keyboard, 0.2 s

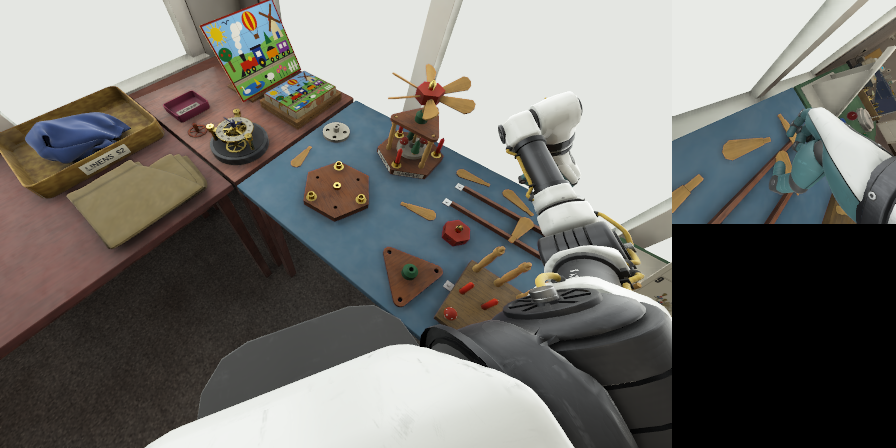R 543 535 438, -9 99 -8, 95 6 -29, 26, tips 16 18 107, 16 76 107, 6 43 75, -10 40 66, -21 40 59. Base. Camera 628, 1 85 52, 100 -1 0

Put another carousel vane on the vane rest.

> d30 f17 s29 k2 e10 l1
